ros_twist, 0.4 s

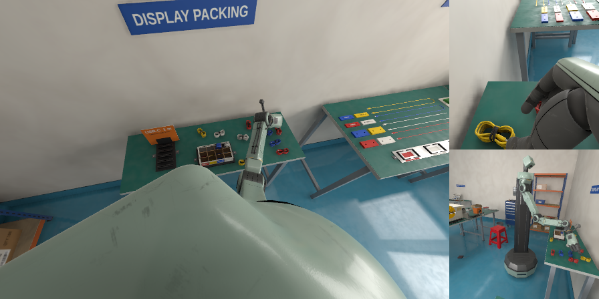R 694 454 856, 28 56 -78, 83 -54 -9, 24, tips 20 26 149, 19 87 150, 8 52 89, -13 49 79. Base. Head 56 59. Camera 69 57 1597, 29 43 -85, 83 -56 0

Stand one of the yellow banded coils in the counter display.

twist: {linear: {x: 0.014, y: 0.024, z: -0.049}, angular: {x: 0.00, y: 0.00, z: -0.03}}
gripper: {position: 0.024}
thumb: {thumb_x: 0.000, thumb_y: 0.000, thumb_z: 0.000}
index: {index_x: 0.000, index_y: 0.000, index_z: 0.000}
middle: {middle_x: 0.000, middle_y: 0.000, middle_z: 0.000}
ring: {ring_x: 0.000, ring_y: 0.000, ring_z: 0.000}
cmd_vel: {linear: {x: 0.000, y: 0.000}, angular: {z: 0.000}}
head: {pan: 0.00, tilt: 0.00}
